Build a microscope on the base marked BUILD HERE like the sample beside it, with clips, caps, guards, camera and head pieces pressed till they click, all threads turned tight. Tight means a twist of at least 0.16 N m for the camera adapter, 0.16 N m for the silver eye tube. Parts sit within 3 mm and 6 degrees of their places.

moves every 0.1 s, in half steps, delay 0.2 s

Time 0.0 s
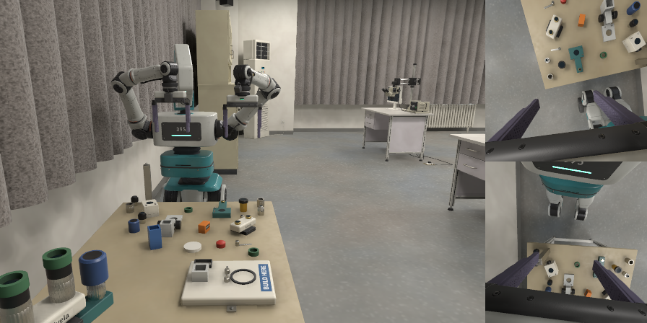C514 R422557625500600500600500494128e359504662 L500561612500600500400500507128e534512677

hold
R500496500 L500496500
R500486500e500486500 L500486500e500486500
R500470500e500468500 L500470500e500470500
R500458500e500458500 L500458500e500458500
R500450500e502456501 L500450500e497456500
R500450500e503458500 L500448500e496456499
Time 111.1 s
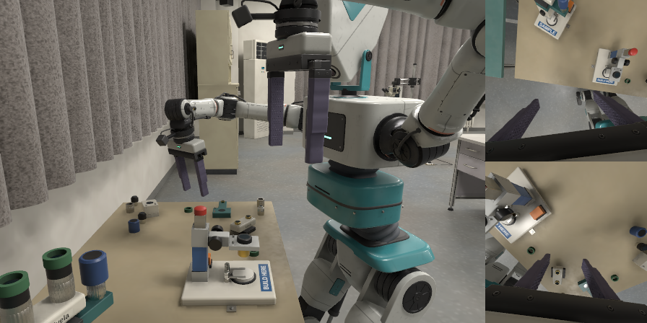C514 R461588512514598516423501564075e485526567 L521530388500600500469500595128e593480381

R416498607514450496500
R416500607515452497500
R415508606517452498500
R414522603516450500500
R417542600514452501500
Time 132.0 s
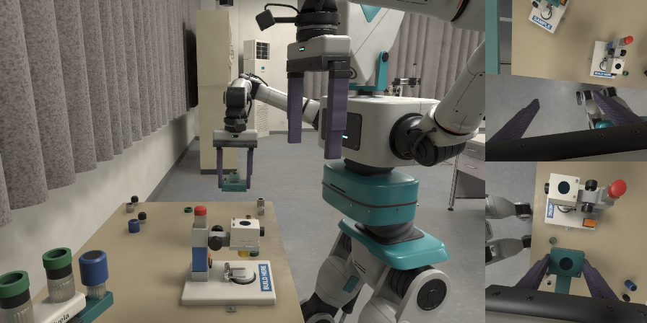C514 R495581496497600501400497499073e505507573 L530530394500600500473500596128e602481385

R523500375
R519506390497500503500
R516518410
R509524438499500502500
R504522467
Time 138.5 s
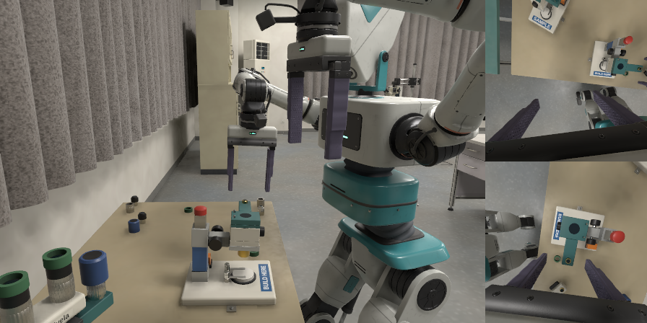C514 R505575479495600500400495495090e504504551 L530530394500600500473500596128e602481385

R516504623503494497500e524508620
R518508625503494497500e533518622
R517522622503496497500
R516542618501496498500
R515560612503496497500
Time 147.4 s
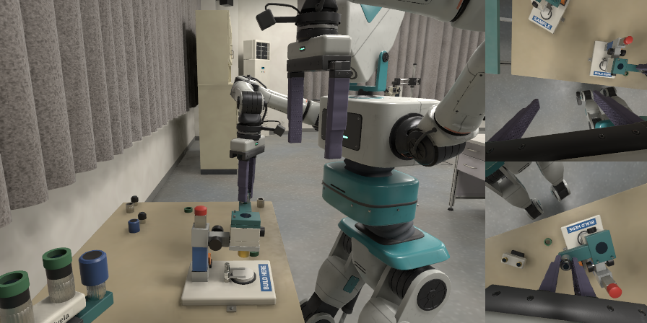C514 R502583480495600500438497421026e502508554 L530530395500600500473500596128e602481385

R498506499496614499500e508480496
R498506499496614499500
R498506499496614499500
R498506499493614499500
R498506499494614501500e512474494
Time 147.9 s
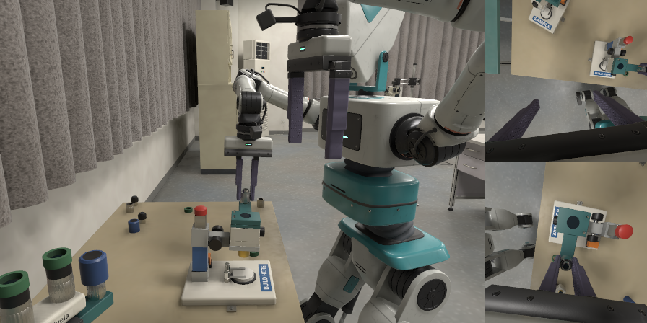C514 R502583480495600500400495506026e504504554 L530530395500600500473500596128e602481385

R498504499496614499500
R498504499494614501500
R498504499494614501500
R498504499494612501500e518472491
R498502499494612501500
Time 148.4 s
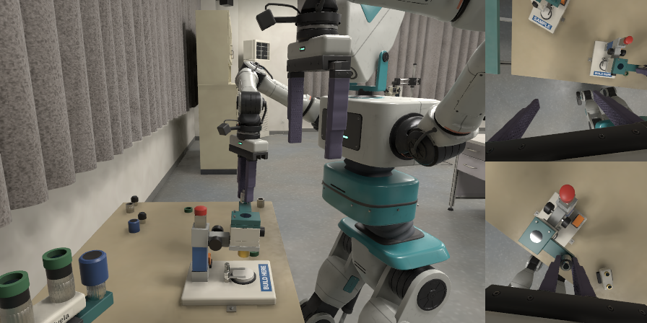C514 R502583480495600499468499595026e508497553 L530530395500600500473500596128e602481385

R500502500496614499500
R500502500496614499500
R500502500494610501500e524466483
R500500500496602499500
R500500500497576500500
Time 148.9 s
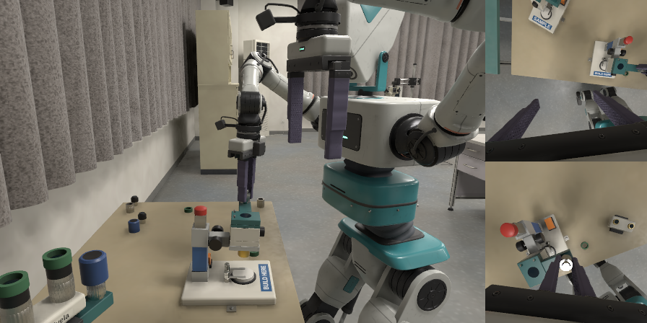C514 R502583479495600499559504581026e512491551 L530530395500600500473500596128e602481385

R500500500500544500500
R499500502500520500500
hold
hold
R500502500500494500510
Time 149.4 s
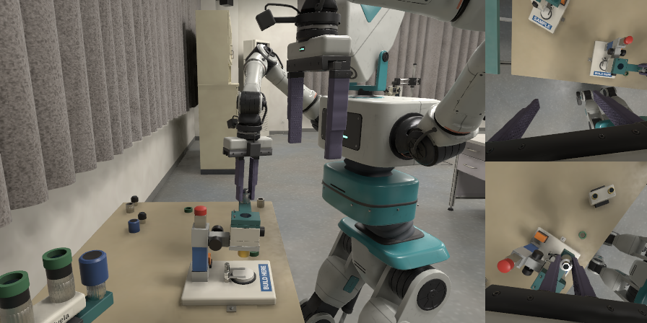C514 R502583480495600499590505542026e516485548 L530530394500600500473500596128e602481385

R500502500503486500509
R500500500503464500500
R500502500503440500500
R500502500504418501500
R500500500504400501500
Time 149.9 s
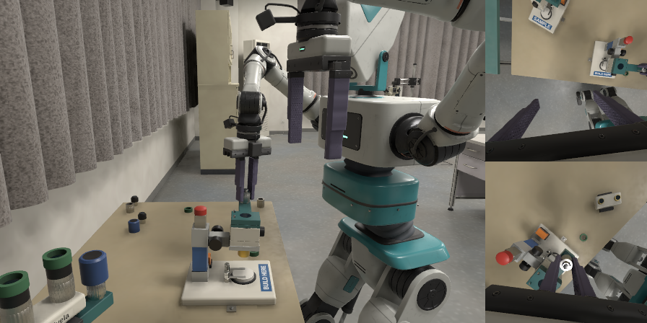C514 R502584480495600499576504565035e514488549 L530530394500600500473500596128e602481385

R500498500506392499500
R500500500507390501500
R498500499504390501500e485524506
R500500500506388499500
R500500500506388499500
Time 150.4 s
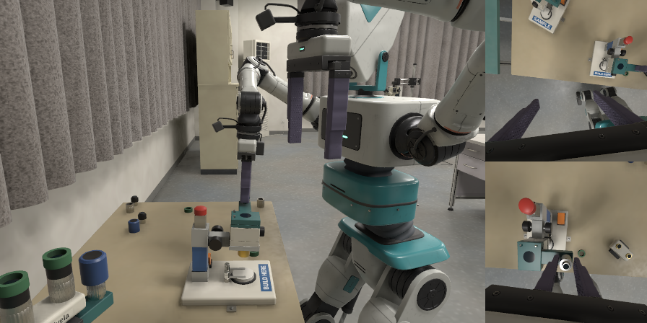C514 R502584480495600500496500600035e509494552 L530530394500600500473500596128e602481385

R498500499504390501500
R500500500504390501500
R502502501506388499500e490520502
R500502500506388499500
R501500498504390501500
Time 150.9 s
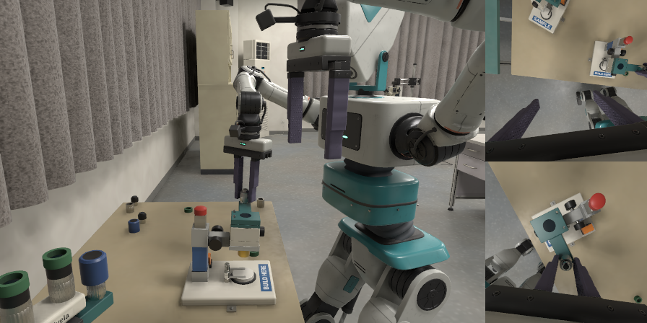C514 R502583480495600500411496545035e505502554 L530530394500600500473500596128e602481385

R500500500504390501500
R500500500507388501500
R500500500507388501500e496514499
R500500500506390499500
R500500500506390499500
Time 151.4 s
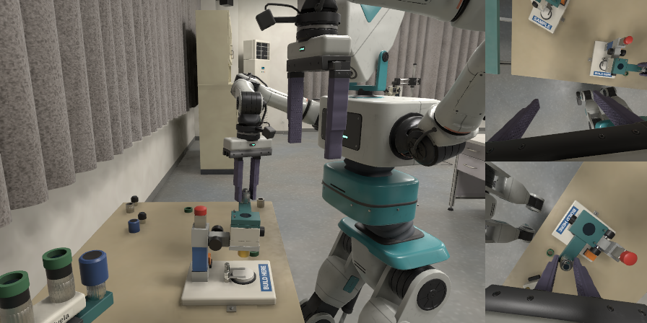C514 R502584479495600500424496435035e502508554 L530530394500600500473500596128e602481385

R500500500506390499500
R500500500506388499500e496512502
R500500500504388501500
R500500500506390502500
R500500500507390501500
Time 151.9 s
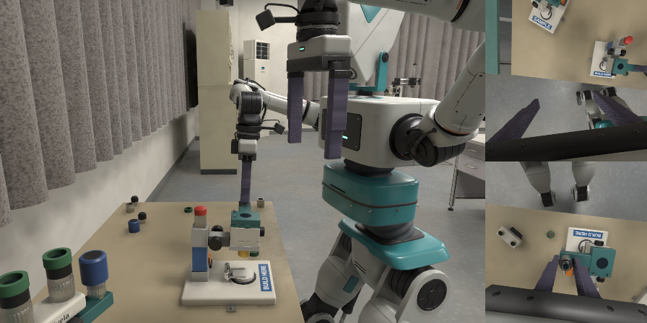C514 R502583480495600500519501402035e501513555 L530530394500600500473500596128e602481385

R500500500506392499500
R500502500506398499500e497508503
R500500500504426501500
R500500500502458501500
R500500500500480500500
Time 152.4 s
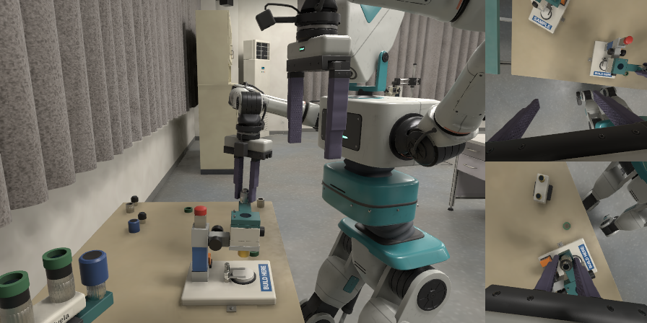C514 R502584480495600500588504452035e500516555 L530530395500600500473500596128e602481385

hold
hold
hold
R500500500500506500465
R500500500500514500500
R500500500500536500500
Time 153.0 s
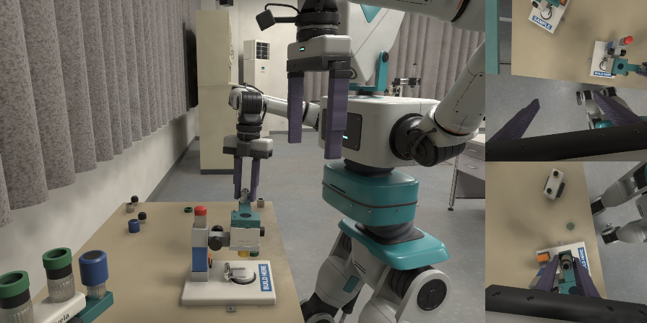C514 R502583480495600499593505464035e500516555 L530530394500600500473500596128e602481385

R500500500497560500500
R500500500494584501500
R500500500494600501500
R500500500494608501500e504484498
R500500500494610501500
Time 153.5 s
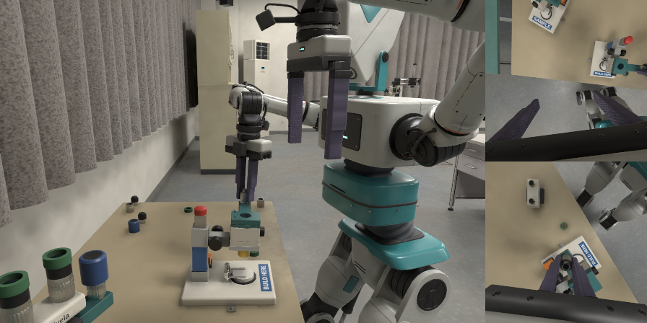C514 R502584480495600500561503421025e500515555 L530530394500600500473500596128e602481385

R500500500494610501500e507478498
R500500500494612501500
R500500500494612501500
R500500500494612501500
R500500500496612499500
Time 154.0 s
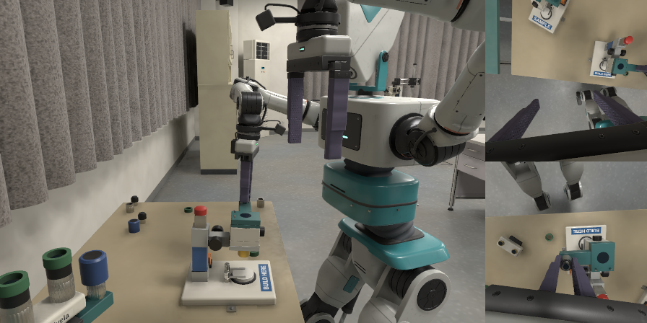C514 R502584480495600500461498408025e502510554 L530530394500600500473500596128e602481385

R500500500496612499500e508478496
R500500500494610501500
R500500500494610501500
R500500500496612499500
R500500500496612499500e511476496
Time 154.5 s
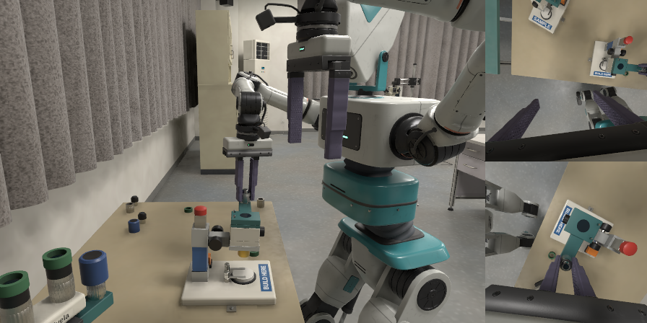C514 R502584479495600500401495488025e504505554 L530530394500600500473500596128e602481385

R500500500496612499500
R500502500496612499500
R500502500496612499500
R500500500496610499500e516472493
R500500500496610499500
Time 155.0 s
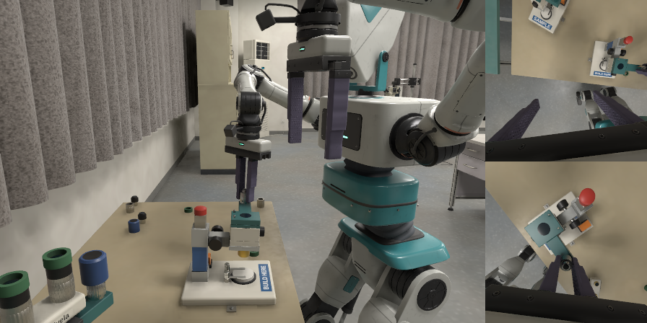C514 R502584479495600499442498581025e507499553 L530530394500600500473500596128e602481385

R500502500496612499500
R502502501496612499500
R500500500496610499500
R500500500496608499500e523468488
R500500500496602499500
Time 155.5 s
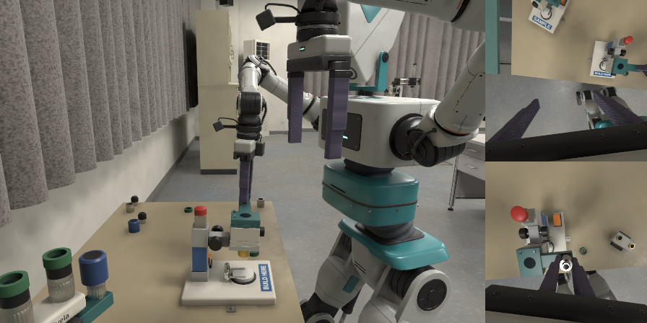C514 R502584480495600499533502594025e510493551 L530530395500600500473500596128e602481385

R500500500496574499500
R500500500497542500500
R500500500498520499500
hold
R500500500500500500500
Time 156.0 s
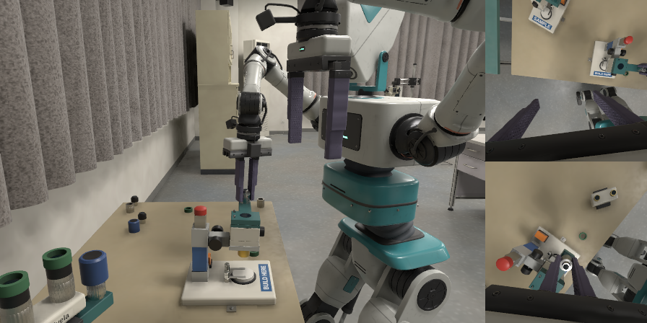C514 R502584480495600499590505543025e515486548 L530530394500600500473500596128e602481385

hold
R500500500500498500510
R500500500500494500500
R500500500500486500500
R500500500503464500500
R500500500503440500500
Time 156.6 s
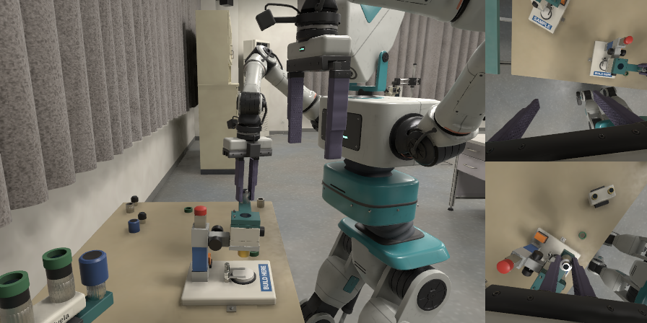C514 R502584480495600499589505545033e515487548 L530530394500600500473500596128e602481385

R500500500503418500500
R500502500506400499500
R500500500507392501500
R500500500504390501500
R500500500504388501500
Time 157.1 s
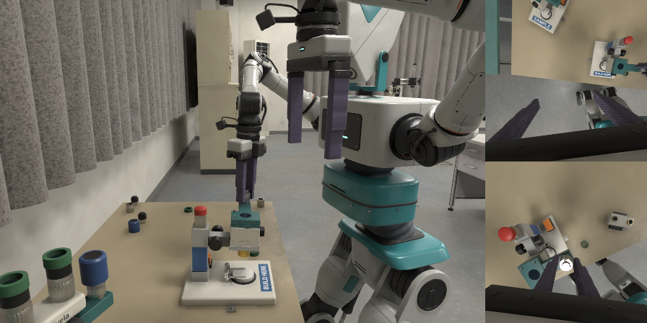C514 R502584480495600500537502593035e510493551 L530530395500600500473500596128e602481385

R500500500506388499500e486522504
R500500500506388499500
R500500500504390501500
R500500500504390501500
R500500500506388499500
